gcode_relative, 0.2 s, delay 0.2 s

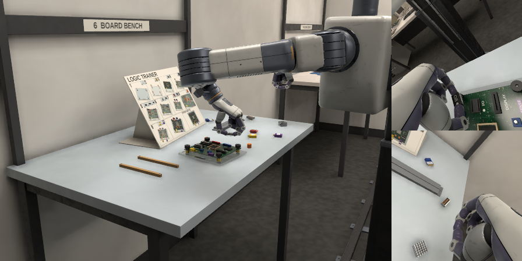R 472 -309 164, 0 0 -100, 100 0 0, 0, tips 17 41 104, 21 51 106, 6 44 63, -10 43 56, -22 42 51. L 401 180 68, -2 -1 -100, 92 39 -3, 10, tips 18 -29 106, 18 -63 108, 7 -45 63, -10 -43 56, -22 -42 51. Base. Camera -324 1189 433, 64 -72 -27, -75 -66 0

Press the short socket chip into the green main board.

T1 M100 (thumb) 1.4 6.3 -3.7
T1 M100 (index) 1.6 -6.1 -4.0
T1 M100 (middle) 0.0 -0.9 1.3
T1 M100 (ring) 0.2 -0.3 1.2
T1 M100 (little) -0.1 -0.7 1.1
T2 G91 G1 X-0.8 Y2.9 Z-12.0 A-0.3 B-0.1 C-6.9 S0.0
